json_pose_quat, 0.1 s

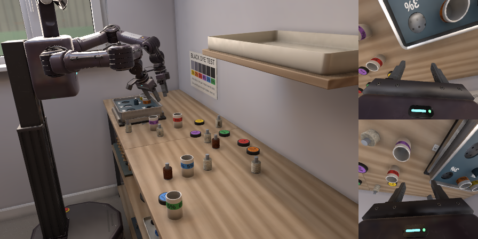R 505 -31 156, 40 23 -89, -49 87 1, 68. L 599 98 143, 16 -5 -99, 32 95 0, 68. Base. Camera 246 -1588 587, 23 91 -33, 96 -26 -6
{"right": {"position": [0.505, -0.031, 0.156], "rotation": [0.227, -0.246, 0.940, 0.063], "gripper": 0.068}, "left": {"position": [0.599, 0.098, 0.143], "rotation": [0.083, 0.162, 0.983, -0.012], "gripper": 0.068}, "base": [0.000, 0.000, 0.000]}

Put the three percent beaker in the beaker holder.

{"right": {"position": [0.505, -0.084, 0.156], "rotation": [0.220, -0.239, 0.944, 0.056]}, "left": {"position": [0.602, 0.042, 0.139], "rotation": [0.105, 0.179, 0.978, -0.017]}}
